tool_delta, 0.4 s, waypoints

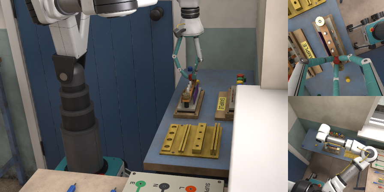R 132 475 1215, 1 100 1, -40 0 92, 14, tips 0 -12 198, 13 7 199, -11 7 199. Base. Camera 569, -3 41 91, 100 7 0

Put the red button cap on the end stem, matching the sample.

R501500511500500500497t500517494i475486489m524486489 B500500500
